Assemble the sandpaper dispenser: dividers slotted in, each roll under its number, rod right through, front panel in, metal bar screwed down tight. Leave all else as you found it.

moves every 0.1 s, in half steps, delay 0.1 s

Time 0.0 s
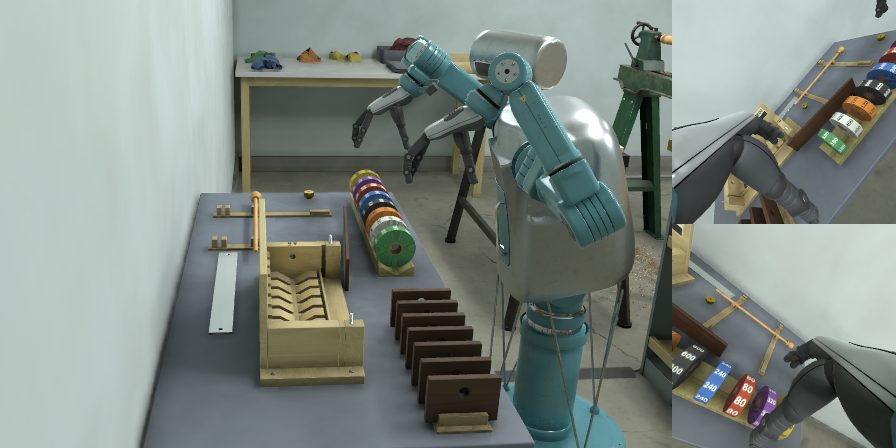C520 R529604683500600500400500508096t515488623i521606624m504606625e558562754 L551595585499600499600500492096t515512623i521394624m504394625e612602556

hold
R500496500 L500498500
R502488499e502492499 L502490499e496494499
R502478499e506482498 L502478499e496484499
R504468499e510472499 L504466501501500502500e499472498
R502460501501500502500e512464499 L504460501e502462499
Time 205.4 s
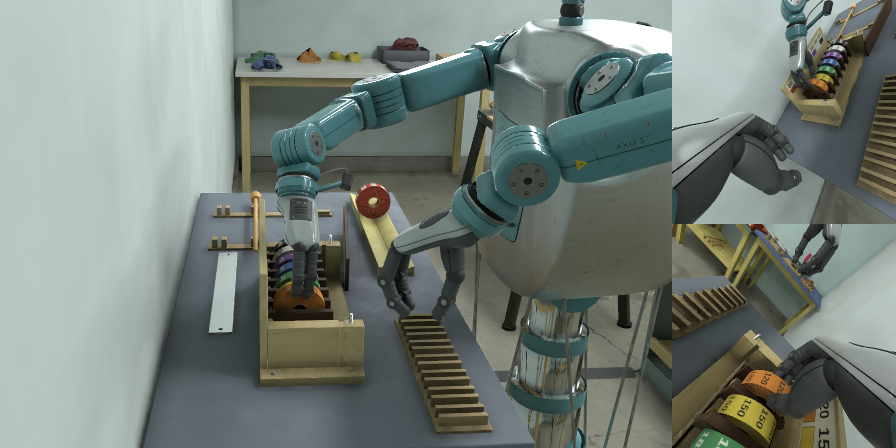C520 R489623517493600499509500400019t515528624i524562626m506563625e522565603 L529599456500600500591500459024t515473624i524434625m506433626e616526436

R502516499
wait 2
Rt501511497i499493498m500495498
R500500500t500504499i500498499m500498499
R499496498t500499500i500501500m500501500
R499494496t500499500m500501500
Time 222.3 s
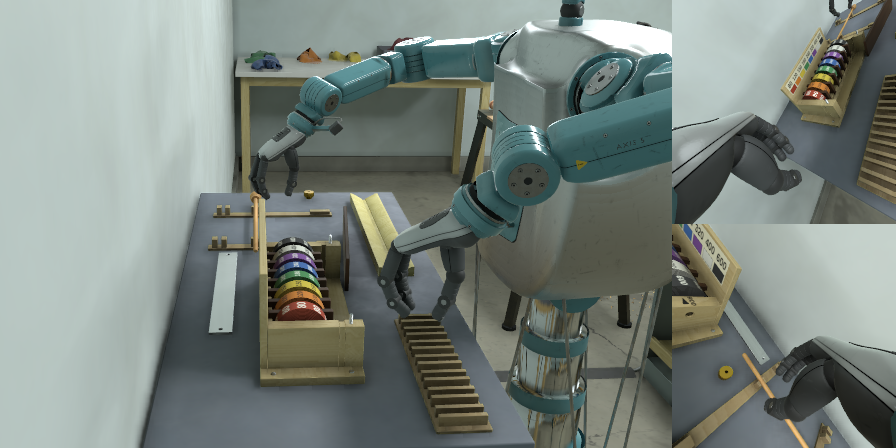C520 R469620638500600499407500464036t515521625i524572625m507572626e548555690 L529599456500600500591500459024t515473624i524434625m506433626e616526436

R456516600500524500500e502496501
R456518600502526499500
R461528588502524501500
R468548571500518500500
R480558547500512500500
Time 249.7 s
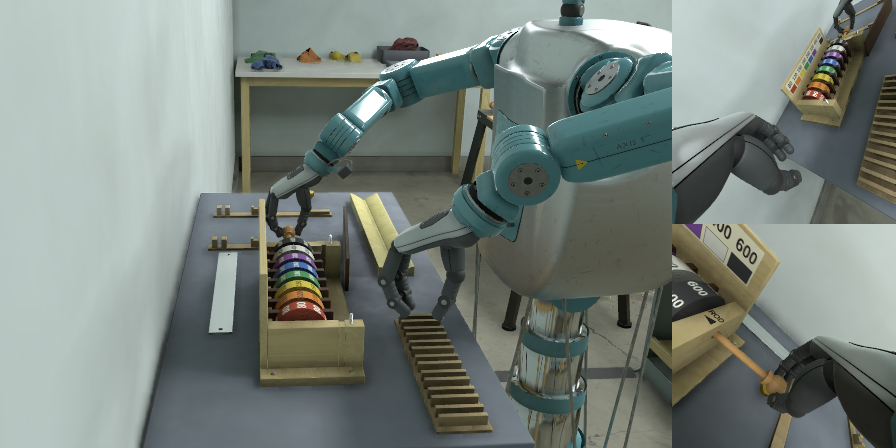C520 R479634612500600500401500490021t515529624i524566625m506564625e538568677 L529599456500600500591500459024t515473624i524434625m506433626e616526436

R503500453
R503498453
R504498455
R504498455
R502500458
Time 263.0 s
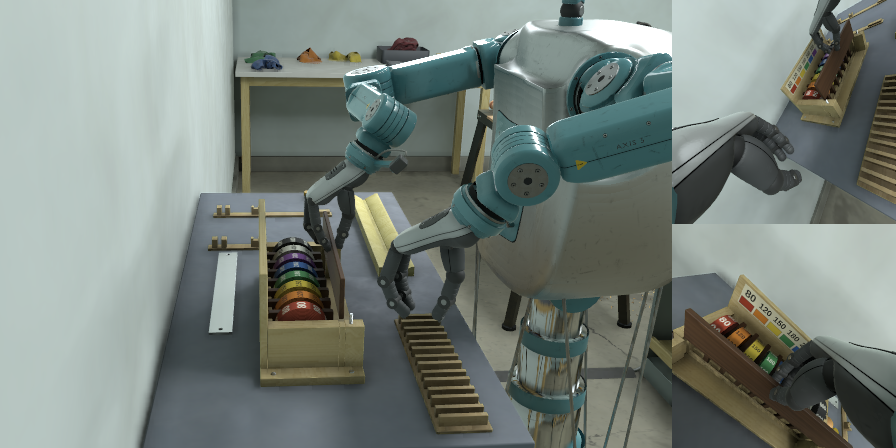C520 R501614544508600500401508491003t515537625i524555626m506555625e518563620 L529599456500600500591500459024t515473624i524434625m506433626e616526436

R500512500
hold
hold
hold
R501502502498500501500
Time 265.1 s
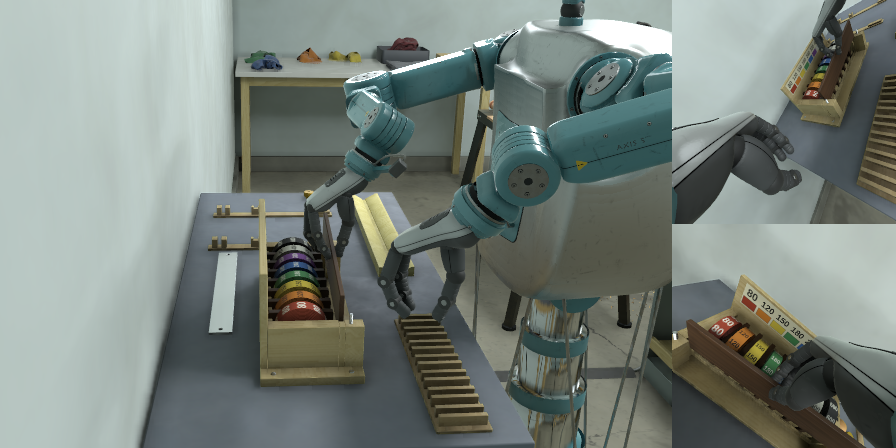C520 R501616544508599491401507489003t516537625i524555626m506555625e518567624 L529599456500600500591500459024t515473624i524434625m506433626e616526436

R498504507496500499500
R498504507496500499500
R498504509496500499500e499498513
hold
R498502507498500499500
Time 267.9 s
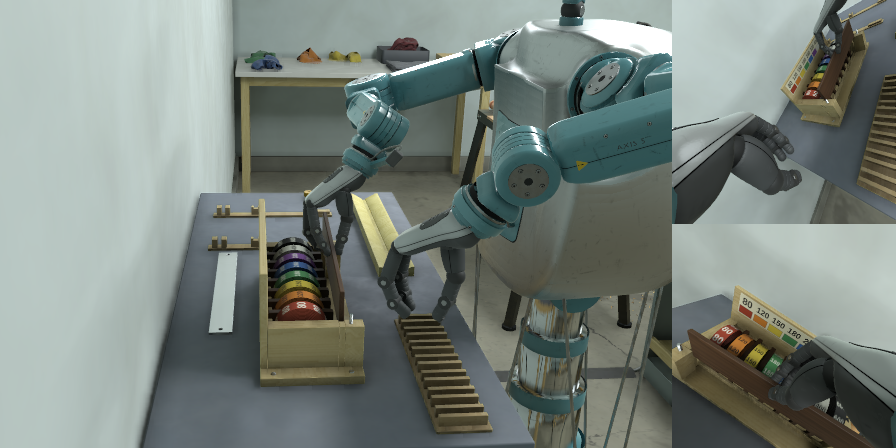C520 R501616544510597477401507487003t517537625i524555626m506555625e519569633 L529599456500600500591500459024t515473624i524434625m506433626e616526436

R496506509496502499500
R496506509496500499500
R498506509496500501500
R501502504494500502500
hold
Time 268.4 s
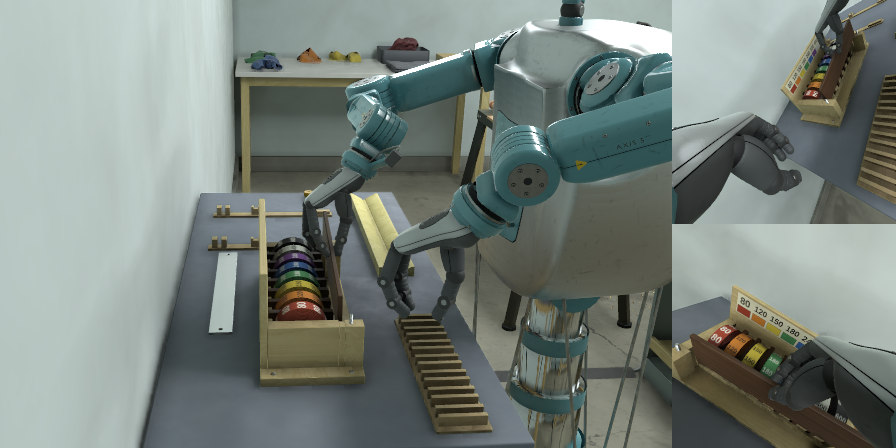C520 R500617546510596474401506488003t517537625i524555626m506554624e520571636 L529599456500600500591500459024t515473624i524434625m506433626e616526436

R500500500498500499500
hold
hold
hold
R501494498496500501500
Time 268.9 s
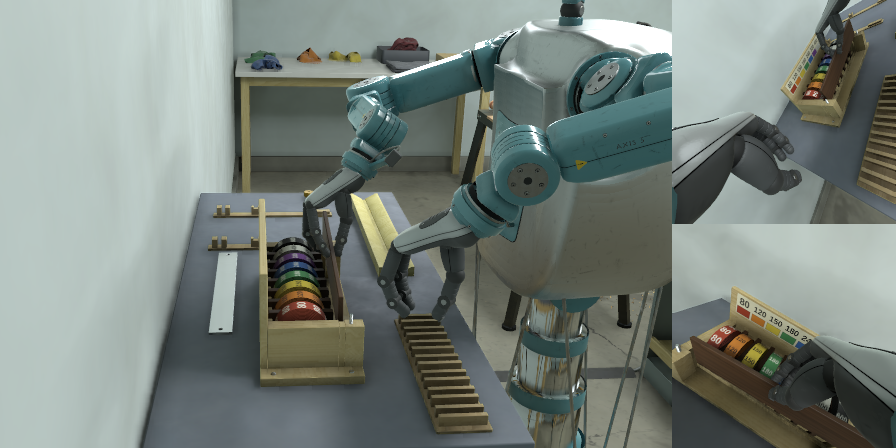C520 R501617546510596472401507487003t517537625i524555625m506554624e520571636 L529599456500600500591500459024t515473624i524434625m506433626e616526436

R501488498494500502500
R501488498494500502500
R499492498494500502500
R499496498
R500498500
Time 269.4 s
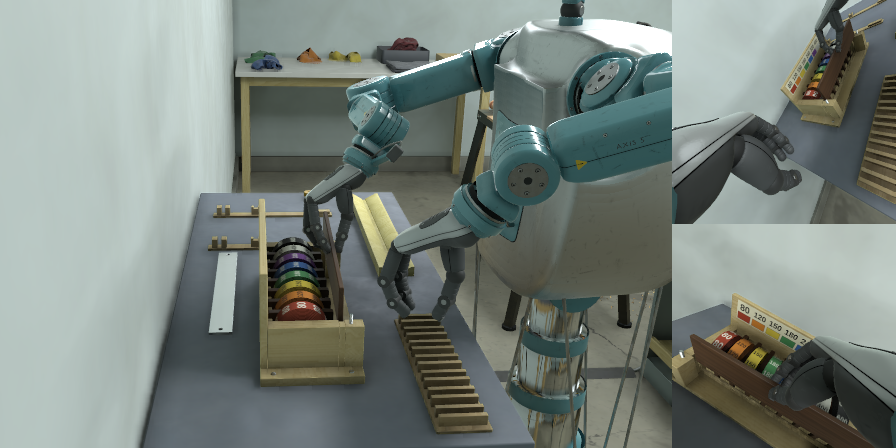C520 R501615545509595469401505487003t517537625i524555625m506554624e520571637 L529599456500600500591500459024t515473624i524434625m506433626e616526436

hold
hold
R501494502498498501500
R501488502496498499500
R499486498496498499500
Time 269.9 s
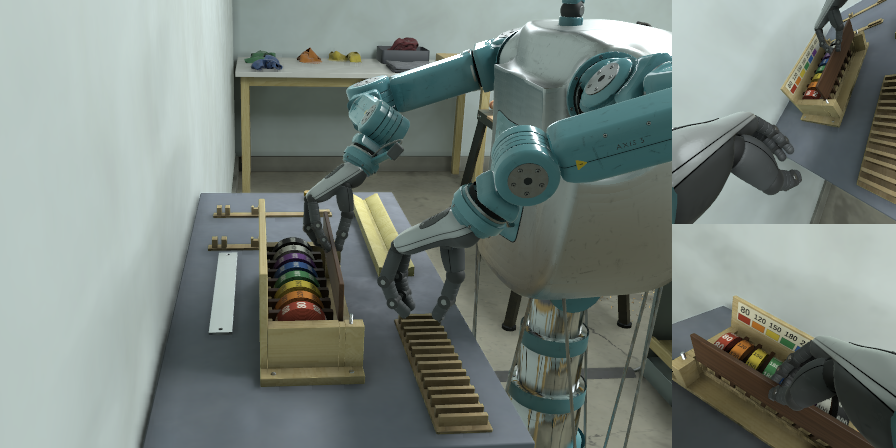C520 R501613545509594468401505486003t517537625i524555625m506554624e520571638 L529599456500600500591500459024t515473624i524434625m506433626e616526436

R501488496496498499500
hold
hold
R500500500
Re498492499
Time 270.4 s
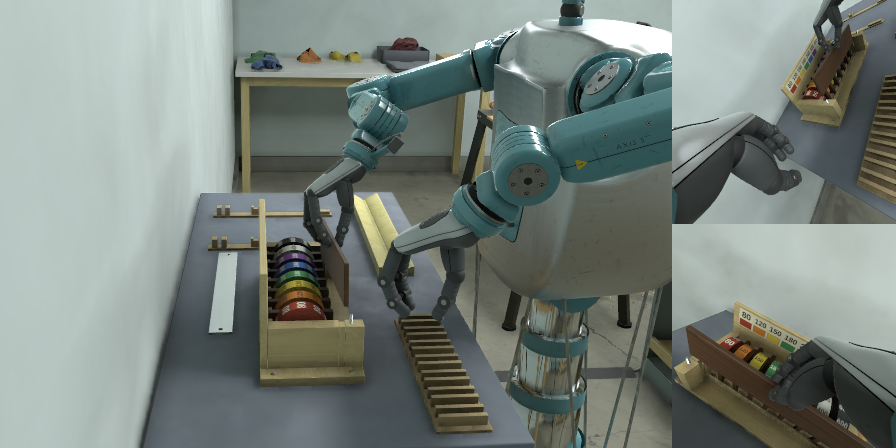C520 R501612545510593466401505485003t516537625i524554625m506555625e520570638 L529599456500600500591500459024t515473624i524434625m506433626e616526436

hold
hold
hold
R500498500504502501500
R499496498507502502500
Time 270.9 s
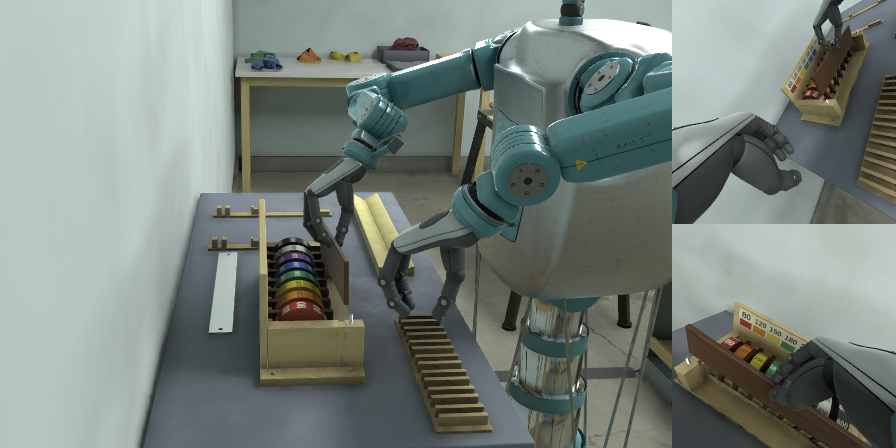C520 R501612545509594467401505486003t516537625i524554625m506555625e520569638 L529599456500600500591500459024t515473624i524434625m506433626e616526436

R499496498509502502500
R500496500509500502500
R499494498509500502500
R501496498508502500500
R501496498508502500500
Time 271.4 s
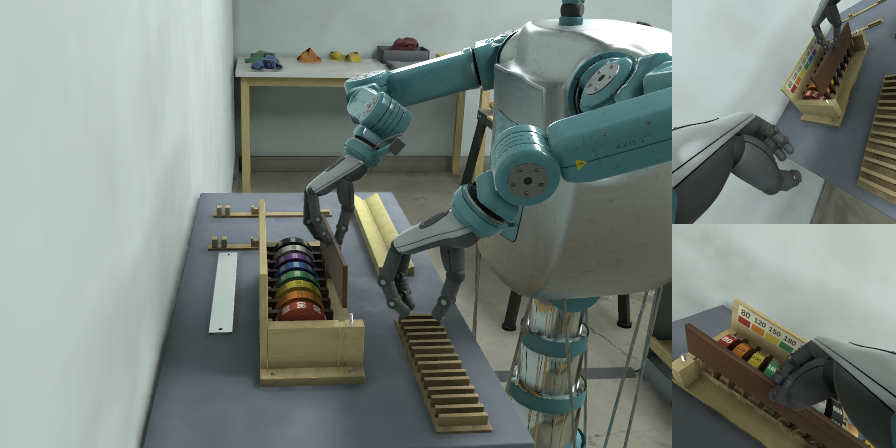C520 R501611544508596474401505487003t516537625i524554625m506555625e519567634 L529599456500600500591500459024t515473624i524434625m506433626e616526436

R499496498509502502500
R499494498509502502500
R500496500509502502500
R499496498509500502500
R500496500509500502500
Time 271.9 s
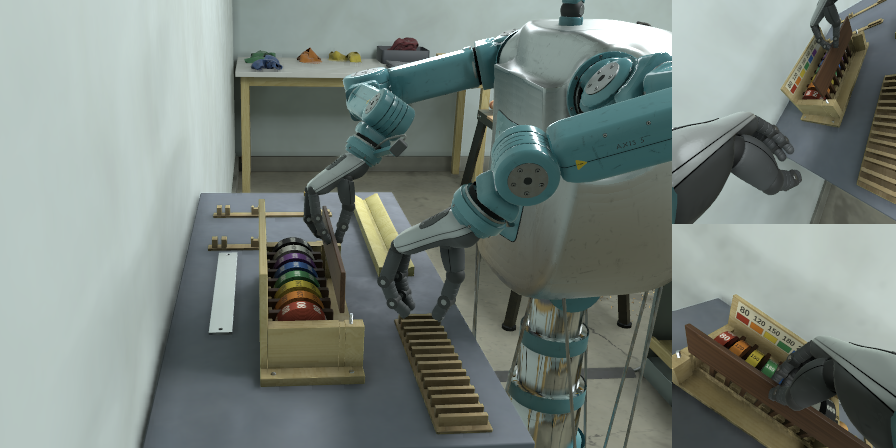C520 R501610544506598482401504489003t516537625i524554625m506555625e518565629 L529599456500600500591500459024t515473624i524434625m506433626e616526436

hold
hold
hold
R499506498498500499500
R501512496
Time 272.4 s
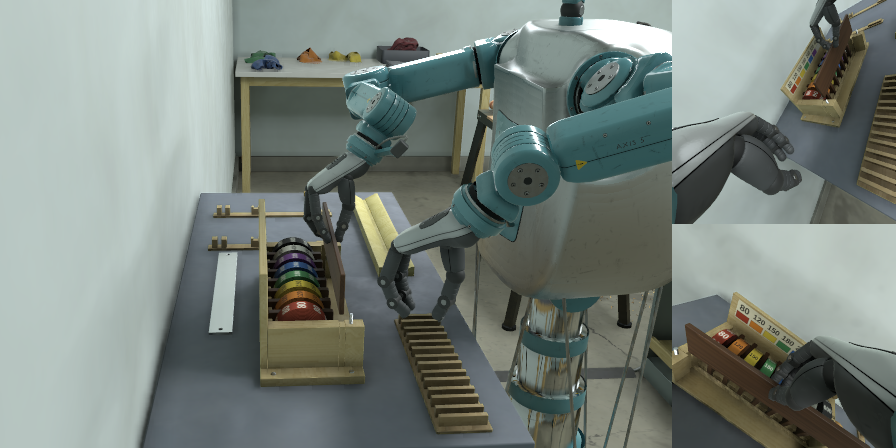C520 R501610544506598483401504489003t516537625i524554625m506555625e518565629 L529599456500600500591500459024t515473624i524434625m506433626e616526436

R501512498
R501510498
R500510500
R500510500
R500510500
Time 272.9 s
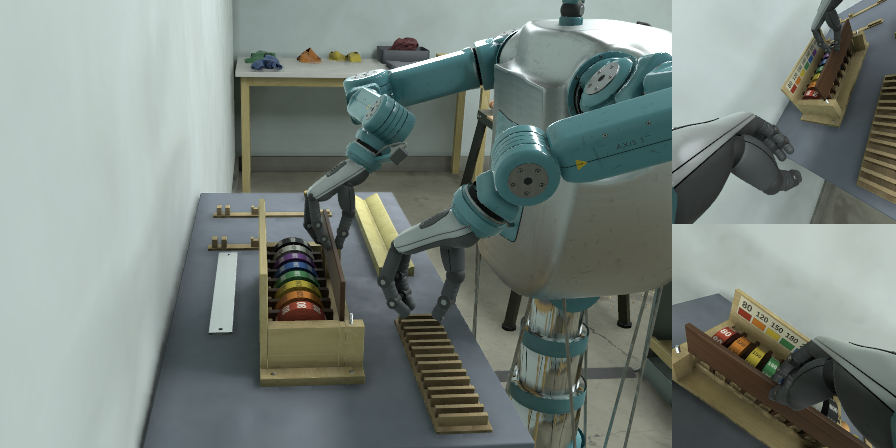C520 R501613544507598483401505489003t516537625i524554625m506555625e518566628 L529599456500600500591500459024t515473624i524434625m506433626e616526436

R500508500
R500508500498500501500
R498506501
hold
R500500500
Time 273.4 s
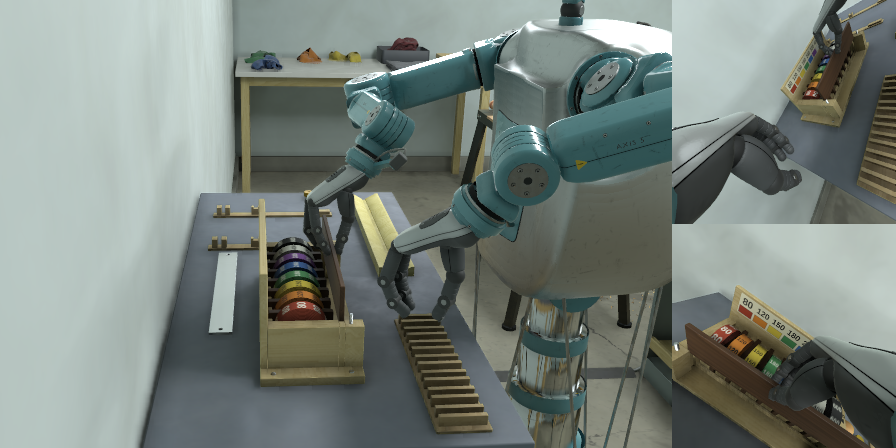C520 R501615544506598482401504489003t516537625i524554625m506555625e519568629 L529599456500600500591500459024t515473624i524434625m506433626e616526436

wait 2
R501514502
R501526504498500501500
R501526504497500503500e502510508
R502518501496500507500
R502512499498500509500
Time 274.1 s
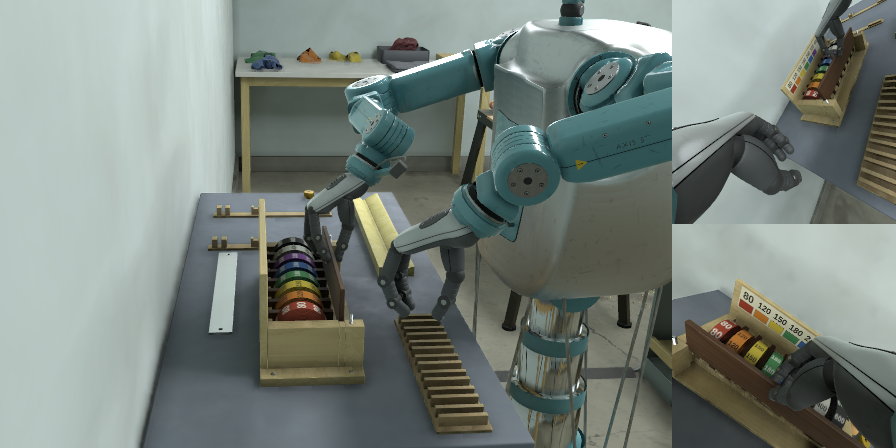C520 R501620545505598481401503489003t516537625i524554625m506555625e519570630 L529599456500600500591500459024t515473624i524434625m506433626e616526436

R501508498498500509500
R501506498500500508500
R502506499500500506500
R502506499500500506500
R502506499498500509500
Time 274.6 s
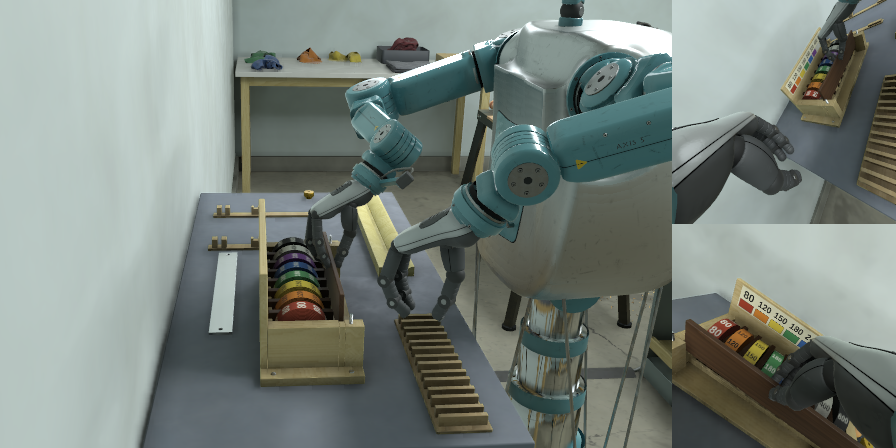C520 R501622545498598480401495489003t516537625i524554625m506555625e520572630 L529599456500600500591500459024t515473624i524434625m506433626e616526436

R501504498498500509500
R501504498500500508500
R501506498500500508500
R501506498500500506500
R499506498500500506500
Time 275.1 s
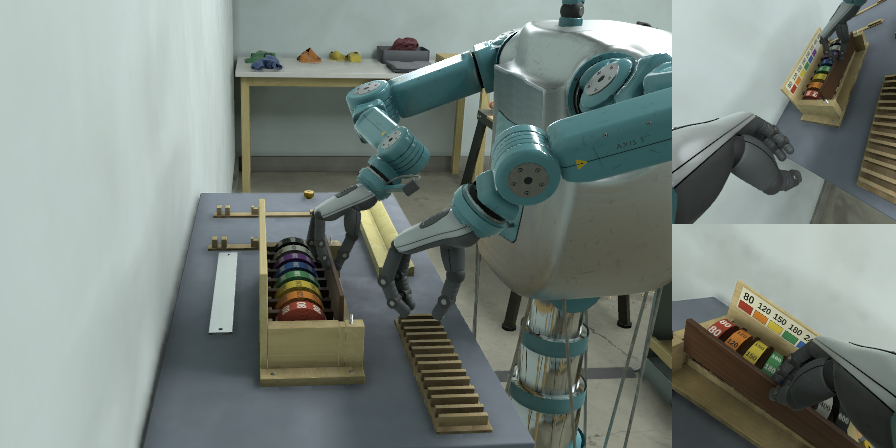C520 R501623545490597479401488489003t516537625i524554625m506555625e520573630 L529599456500600500591500459024t515473624i524434625m506433626e616526436

R499506498500500508500
R501506498498500509500
R502506499498500509500
R502506499500500508500
R499506498500500508500
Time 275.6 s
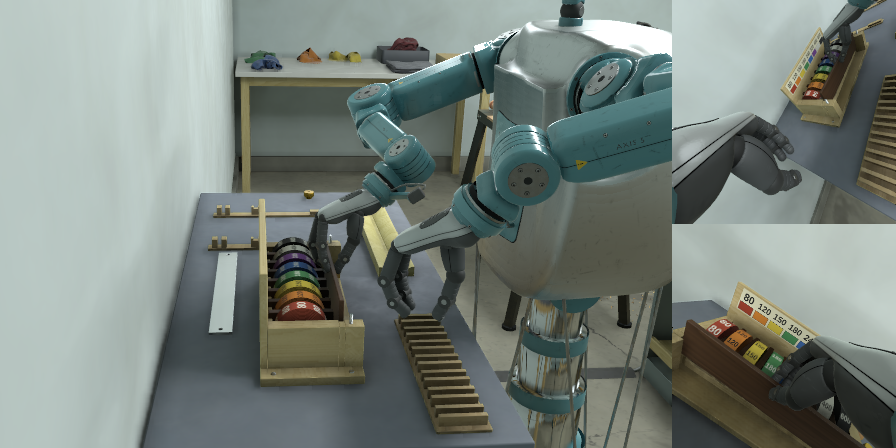C520 R501624545484596478402481490003t516537625i524555625m506555625e521575630 L529599456500600500591500459024t515473624i524434625m506433626e616526436

R499506498500500508500
R500506500498500509500
R500506500498500507500
R499504498500500506500
R500504500500500508500
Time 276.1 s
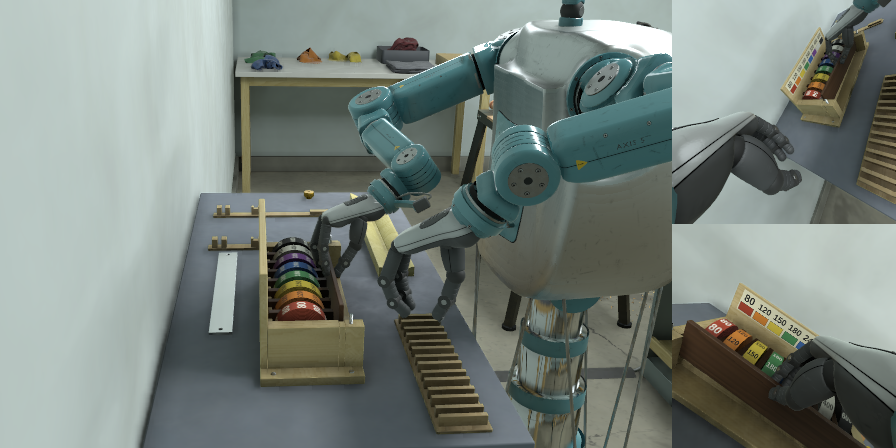C520 R501625544478595477404475490003t516537625i524555626m506555625e522576629 L529599456500600500591500459024t515473624i524434625m506433626e616526436

R500504500500500508500
R500506500498500509500
R500504500498500509500e501500496
R500504500500500508500
R498504501500500506500t499510497i499494498
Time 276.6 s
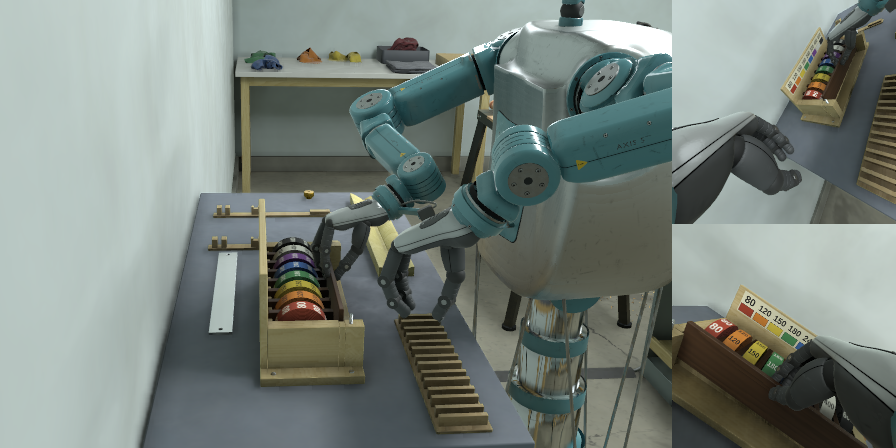C520 R501626544471593477406468490003t517537625i524555626m506555625e522577628 L529599456500600500591500459024t515473624i524434625m506433626e616526436

R498504501499500504500
Rt498510497
Rt497510497
hold
hold
Rt500505499i499497499m500497498
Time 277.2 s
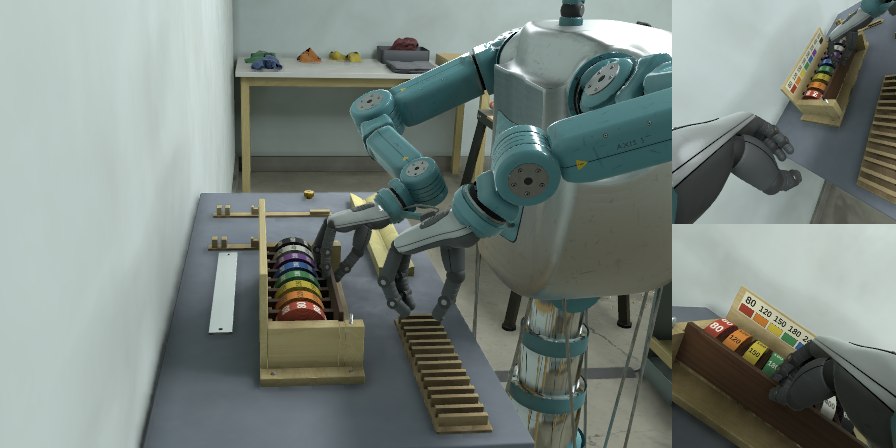C520 R501627544469592477407466490004t516537625i525556626m506555625e522578628 L529599456500600500591500459024t515473624i524434625m506433626e616526436

Rt501500500i500501500m500500501
Rt500499500m500501500
Rt500499500i500502500m500502500
Rt500499500i500502500m500503500
Rt500499499i500503500m500503500
Rt499494499i500508500m500507500
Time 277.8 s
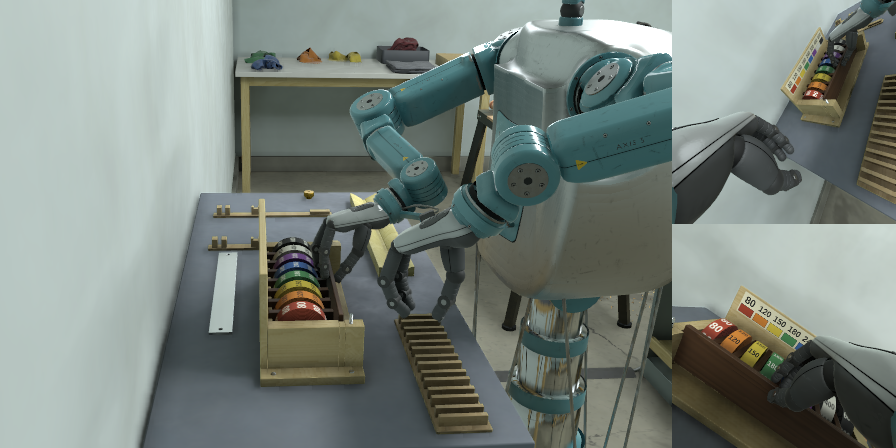C520 R501627544469592477407466490010t516533625i525558626m506557626e522578628 L529599456500600500591500459024t515473624i524434625m506433626e616526436

Rt499494499i499506500
Rt499496500
Rt499500500m500502500
hold
Rt500501500
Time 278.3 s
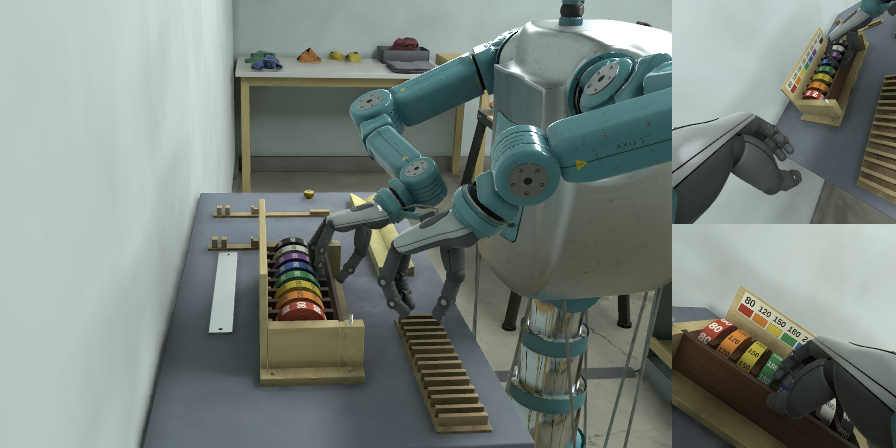C520 R501627544469592477407466490020t515529625i524565626m506564626e522578628 L529599456500600500591500459024t515473624i524434625m506433626e616526436

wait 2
Lt504498500i500496501
Lt527487498i502477501m500488503
Lt546468485i503447491m500456502
Lt547450469i502440480m499436492
Lt523442457i501448472m498430475
Lt498452462i500471478m498455475
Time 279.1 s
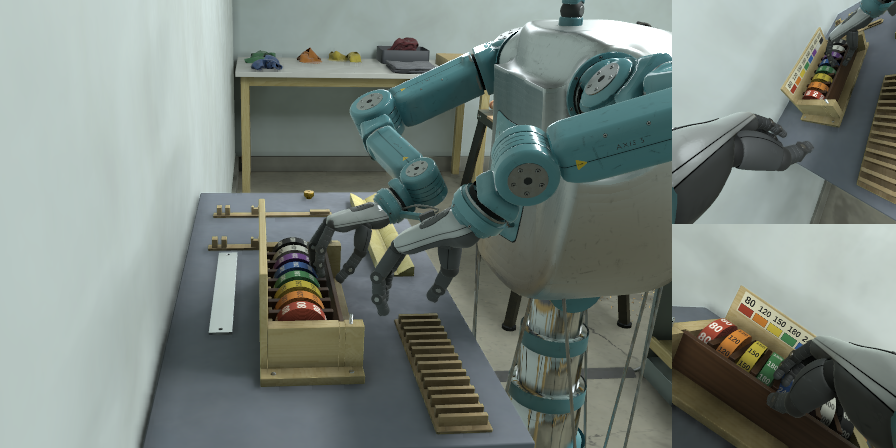C520 R501627544469592477407466490020t515529625i524565626m506564626e522578628 L529599456500600500591500459042t567436606i527378615m506382626e616526436

Lt487469475i500487488
Lt490487489i500498498m499496495
Lt496502504i501506506m500519513
Lt493512514i501519516m500575519
Lt486519518i502525518m501606483
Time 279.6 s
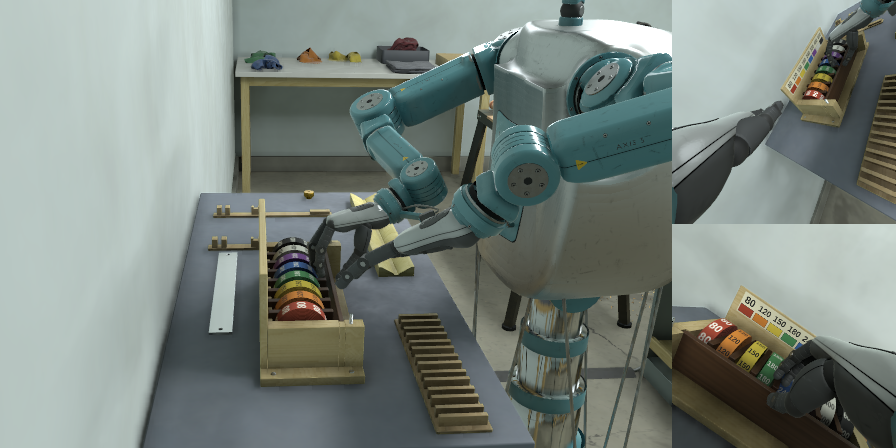C520 R501627544469592477407466490020t515529625i524565626m506564626e522578628 L529599456500600500591500459023t558399577i527362602m504361613e616526436

Lt478520516m501586448
Lt481512508m501540445
Lt487505501i500506504
Lt495502499i500506503
Lt500503500m500499494
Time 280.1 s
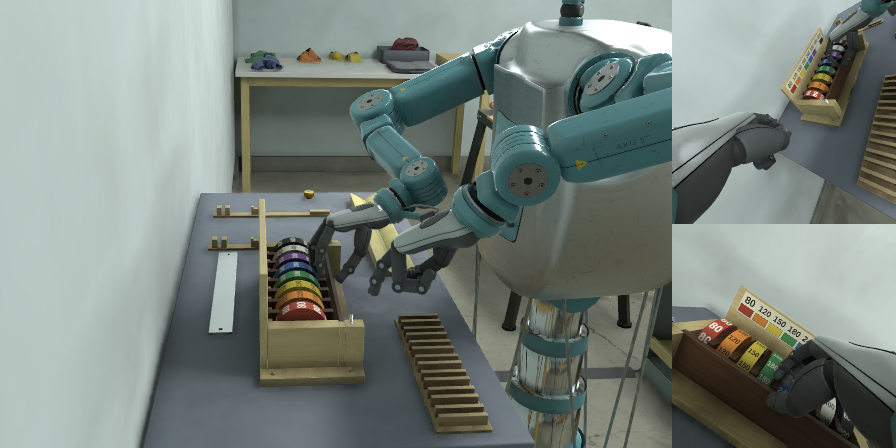C520 R501627544469592477407466490020t515529625i524565626m506564626e522578628 L529599456500600500591500459000t533419594i529386619m505461569e616526436

R500494500503500497500 Lt501503501
R498486499506500492500
R497474497510500485500 Lt499501500
R497466497515500479500
R498458499518500476500
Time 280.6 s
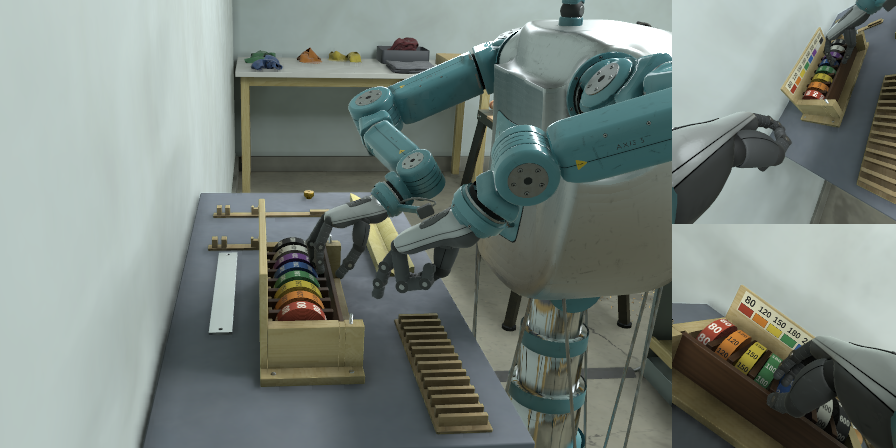C520 R501623544476595482404474488020t515529625i524565626m506564626e521574627 L529599456500600500591500459000t533422594i529390621m505460564e616526436

R496456501520500476500e485456484
R496456516518496476500e485454500
R497458540516492477500e487458529
R499468569514488484500e493468562
R499482592506482492500e503478597
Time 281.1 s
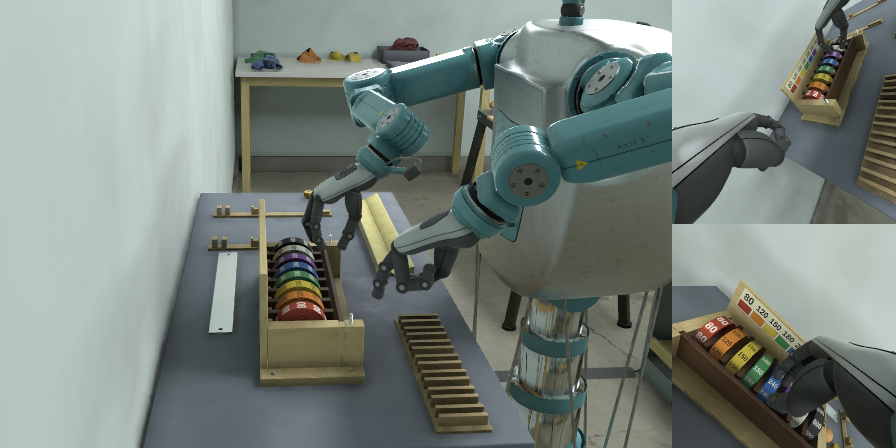C520 R501612550497600498402497482020t515529625i524565626m506564626e517563632 L529599456500600500591500459000t532422594i529390621m505460564e616526436

R501492606501480498500e516484622
R502496610500480500500e529484631
R502496610502480499500
R502496610502480499500
R502496610500480500500
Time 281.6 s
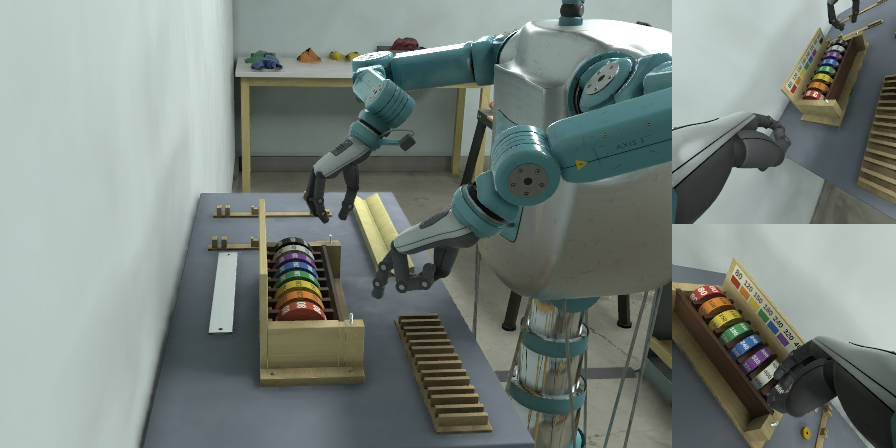C520 R501610579499600500407499464020t515529625i524565626m506564626e526559665 L529599456500600500591500459000t532422594i529390621m505460564e616526436

R502496610499480498500
R502496610501480498500e588466604
R500496610502480499500
R500496610500480500500
R503496612500480500500
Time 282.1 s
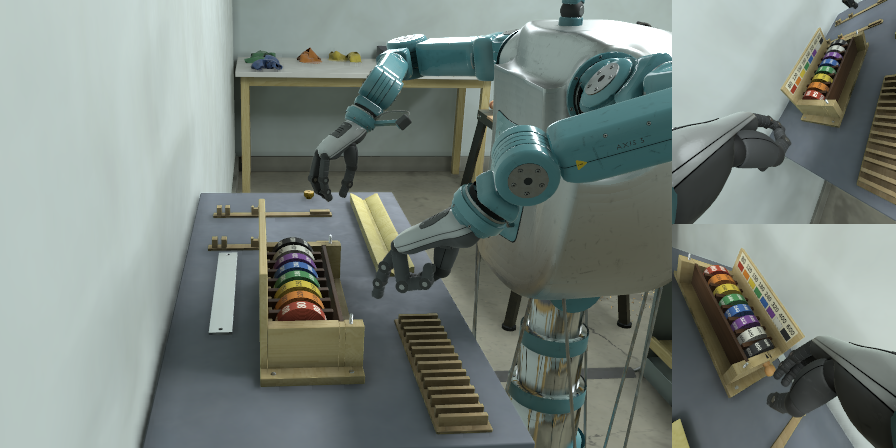C520 R502609608499600499415499447020t515529625i524565626m506564626e551552692 L529599456500600500591500459000t532422594i529390621m505460564e616526436

R503496612502480499500
R502496610502480499500
R500496610502480499500
R500494610502478499500
R503496605502478499500
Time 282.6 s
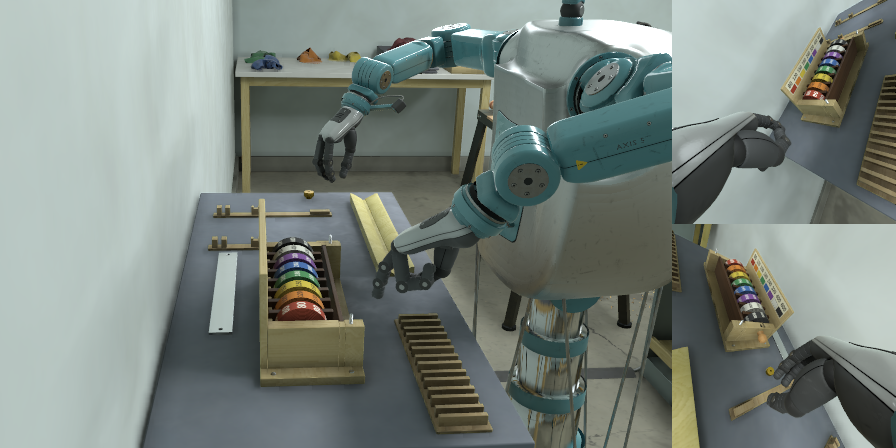C520 R502608637499600500426499433020t515529625i524565626m506564626e574547702 L529599456500600500591500459000t532422594i529390621m505460564e616526436

R503496599500480500500
R501496583500484500500
R501498560502488499500
R502500535502492499500
R502500514
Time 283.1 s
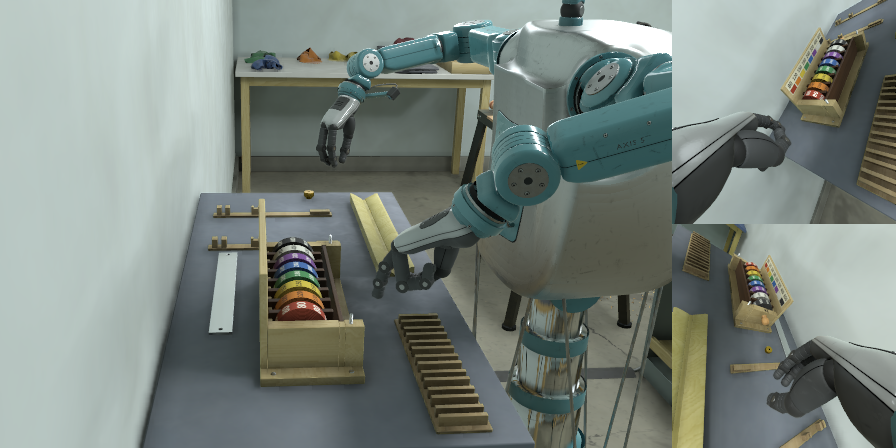C520 R503607659499600500436499423020t515529625i524565626m506564626e582545703 L529599456500600500591500459000t532422594i529390621m505460564e616526436

hold
hold
R499502498 L500502500
R499512498e496506499 L500512500e498510501
R500526500499500498500e496514499 L500524500e498524501
R500532500e496516499 L498530501e499530502
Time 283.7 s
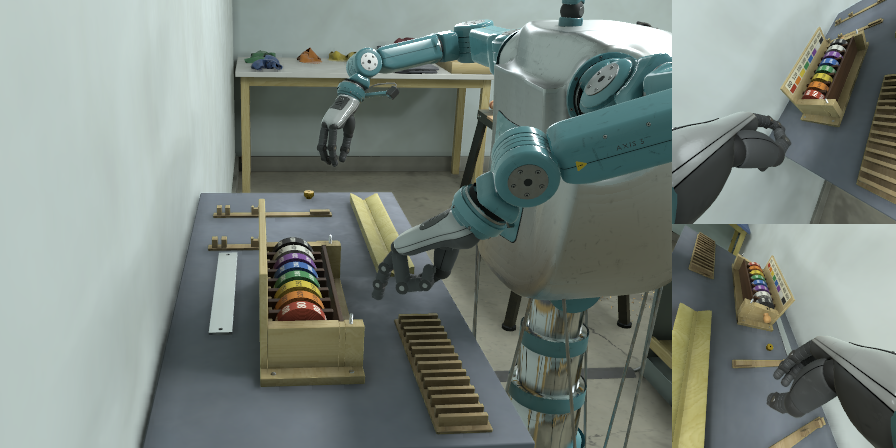C520 R503609660500600500437500422020t515529625i524565626m506564626e581547703 L529601456500600500591500459000t532422594i529390621m505460564e616529436

R498522501 L498524501e501524502
L500510500e502512501
R500498500501500502500e500490500 L502498499
Re500488500 Le502498499
hold
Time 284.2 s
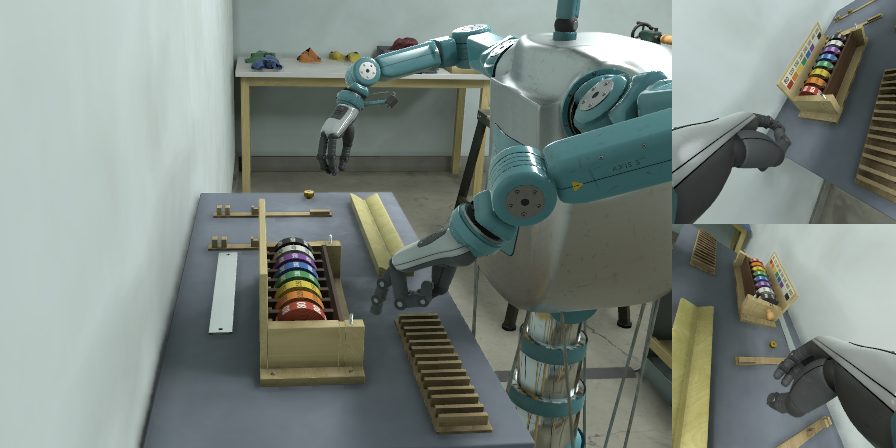C520 R503612659499600500437500422020t515529625i524565626m506564626e581547703 L529604456500600500591500459000t532422594i529390621m505460564e616531436

hold
L478508504499502496500
L459520510498506492500
L429530514496512487500
L409538518495514483500
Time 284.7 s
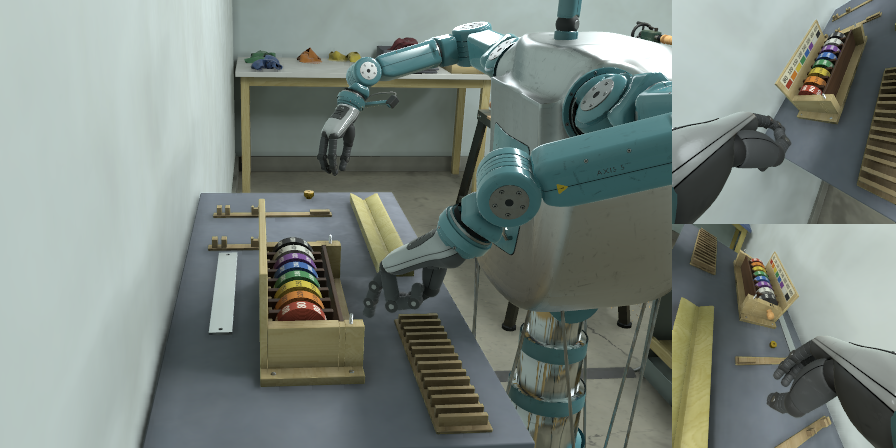C520 R503612660500600500437500422020t515529625i524565626m506564626e581547703 L523607457504600499590496456000t532422594i529390621m505460564e606541433

L397544519494514481500
L393546520494516479500
L392546523494516479500e353606553
L393546525493516481500e353566567
L395544524493516481500e361536580
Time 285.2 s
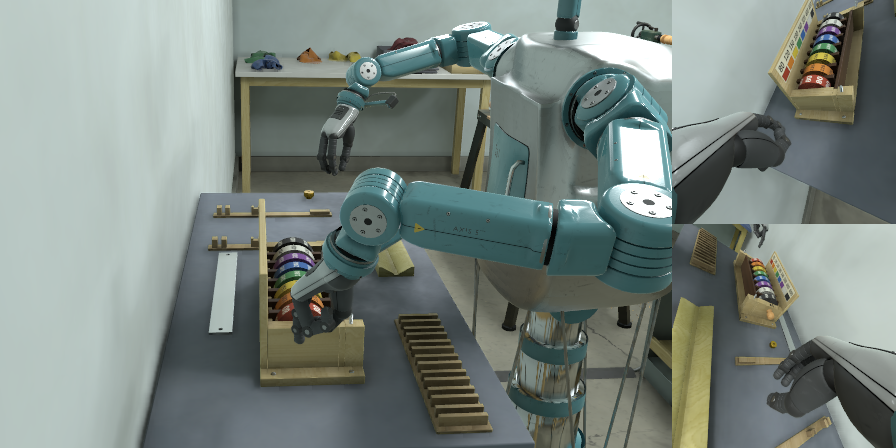C520 R503612659500600500437500422020t515529625i524565626m506564626e581547703 L496619462522597493581478445000t532422594i529390621m505460564e570573442

L401542524493516481500
L408538535494516485500
L419536552492512488500
L441528569494508493500
L463518581
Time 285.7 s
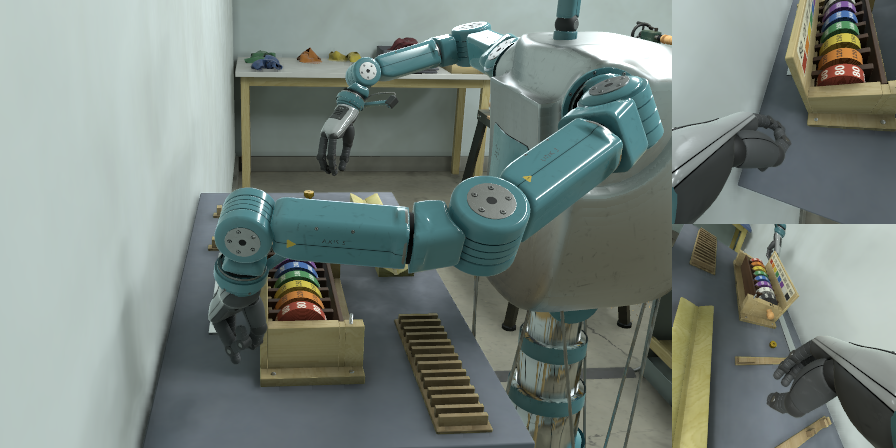C520 R502612660500600500437500422020t515529625i524565626m506564626e581547703 L473630473537592486568463437000t532422594i529390621m505460564e540574468

L477514588498502501500
L482514590
L482514590
L484514590
L485514592
